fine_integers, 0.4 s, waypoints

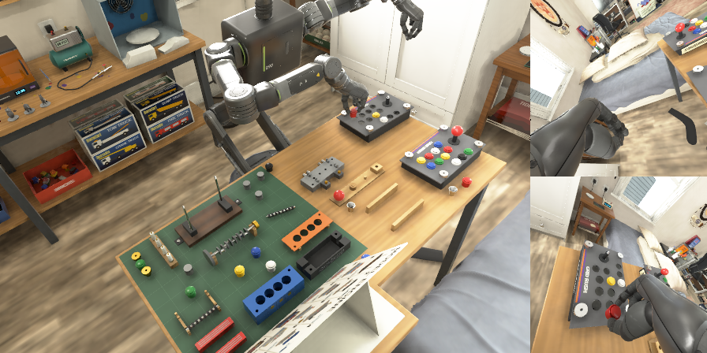R 463 41 906, 0 0 -100, 54 84 -1, 13, tips 15 27 125, 15 64 126, 6 45 64, -10 42 58, -22 42 53. L 369 463 992, 0 0 -100, -95 -31 0, 0, tips 12 -44 121, 24 -47 125, 7 -54 126, -10 -42 61, -22 -40 55. Base. Camera 1192 -866 1735, -59 40 -70, 63 77 -10
46348,4134,90571,-8806,-30127,94,1272,1516,2676,12477,1497,6436,12595,634,4459,6423,-998,4181,5762,-2180,4164,5256,36898,46269,99227,25368,-18507,90,0,1235,-4424,12104,2370,-4736,12474,653,-5355,12615,-1008,-4166,6078,-2175,-4017,5499,0,0,0

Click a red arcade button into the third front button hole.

45842,9746,89273,-8252,-30351,-17,0,1599,3655,12271,1664,5496,12366,630,4460,6413,-1006,4196,5753,-2125,4122,5275,36889,46277,99256,25362,-18509,101,41,1237,-4286,12114,2351,-4688,12497,613,-5067,12440,-1012,-4165,6083,-2095,-4020,5421,2,6,4
